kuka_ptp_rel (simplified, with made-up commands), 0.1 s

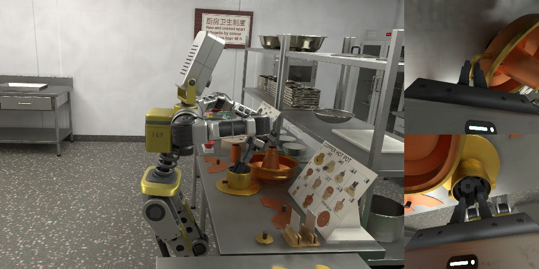R joints 95 -11 -102 68 -58 91 69, 335 110 142, -40 -8 -91, 12 -99 3, 28. L joints 96 64 -120 71 -52 68 -1, 467 397 67, 1 -42 -91, 11 -90 42, 10. Torso joints 402. Base. Camera 110 -1441 690, 0 96 -27, 100 1 5

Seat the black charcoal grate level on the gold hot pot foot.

R: PTP_REL {A1 -0.16, A2 0.03, A3 -0.12, A4 0.16, A5 -0.11, A6 -0.21, A7 0.07}
L: GRIP(0.1)
